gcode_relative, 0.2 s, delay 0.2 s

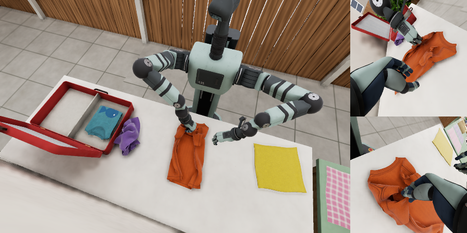R 349 -46 75, 1 -33 -95, -4 94 -33, 0, tips 12 40 104, 18 39 105, 6 45 108, -11 38 102. L 397 151 143, 0 -1 -100, -30 95 -1, 26, tips 13 -20 104, 17 -59 106, 4 -58 105, -10 -59 102. Base. Camera 826 46 1082, -46 -16 -87, -33 94 0

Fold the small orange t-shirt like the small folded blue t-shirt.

T1 G91 G1 X-0.5 Y11.6 Z-13.4 A-1.8 B-0.3 C0.0 S0.0
T2 G91 G1 X0.0 Y0.0 Z0.0 A0.0 B0.0 C0.0 S25.7
